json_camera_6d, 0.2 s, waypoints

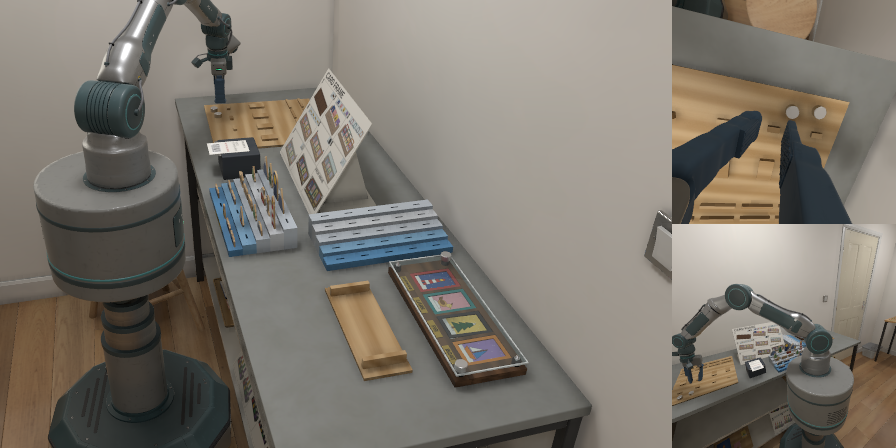R -385 -426 2369, -6 78 63, -16 -63 76, 29. Base. Camera 974, 3 -85 -52
{"arm": {"position": [-0.385, -0.426, 2.369], "rotation": [-0.985, 0.060, -0.162, -0.164, -0.625, 0.763], "gripper": 0.029}, "base": [0.000, 0.000, 0.000]}

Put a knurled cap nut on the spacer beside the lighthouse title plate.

{"arm": {"position": [-0.401, -0.418, 2.403], "rotation": [-0.981, 0.070, -0.183, -0.186, -0.631, 0.753], "gripper": 0.029}, "base": [0.000, 0.001, 0.000]}
